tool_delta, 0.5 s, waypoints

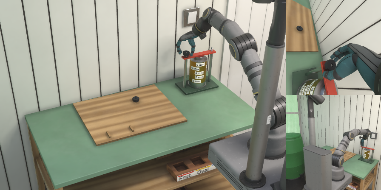R 191 899 1804, 1 100 0, -91 1 42, 41, tips 13 12 104, 17 66 106, 3 67 106. Base. Camera 1096, 0 53 85, 100 1 0

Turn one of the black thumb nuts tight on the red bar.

R498499499498501467501t500500500i500500500m500500500 B500500500
